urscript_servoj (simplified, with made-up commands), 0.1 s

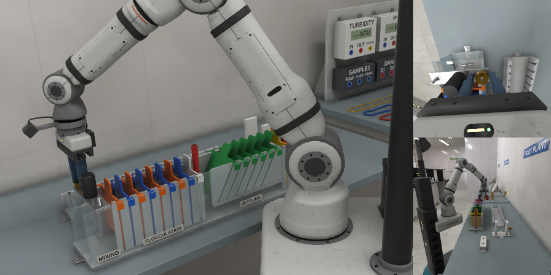R joints 3 25 101 0 54 136, 584 -24 965, 0 0 -100, 66 -75 0, 38. Torso joints 461. Base. Camera 138 931 1422, 14 -93 -35, -99 -13 -7
servoj([0.0463, 0.4382, 1.7677, 0.0021, 0.9352, 2.3746])
rq_move(167)
set_torso([0.461])
set_base([0.000, 0.000, 0.0000])

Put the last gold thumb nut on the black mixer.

servoj([0.0466, 0.4154, 1.7553, 0.0018, 0.9707, 2.3757])
